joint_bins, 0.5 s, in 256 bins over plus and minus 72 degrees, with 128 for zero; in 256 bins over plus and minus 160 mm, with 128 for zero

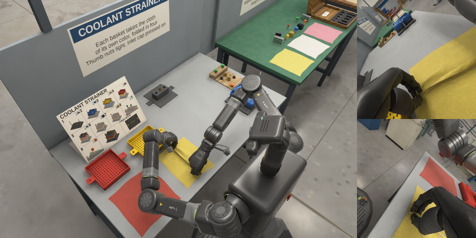R joints 108 29 -123 124 83 -23 4, 310 11 14, 0 3 -100, -1 100 3, 0, tips 16 43 122, 23 58 125, 6 57 124, -10 43 56, -22 42 51. L joints 65 19 -58 77 85 -74 -44, 515 4 14, 0 -3 -100, -1 100 -3, 0, tips 15 -42 122, 23 -56 124, 6 -55 123, -10 -43 56, -22 -41 51. Torso joints 270. Base. Camera -79 569 1188, 46 -48 -75, -72 -69 0

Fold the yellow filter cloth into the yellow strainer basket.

133 127 129 129 133 127 128 0 128 129 128 128 128 128 128 128 128 128 128 128 128 128 128 130 130 129 130 130 125 130 0 128 128 128 128 128 128 128 128 128 128 128 128 128 128 128 128 128 128 128
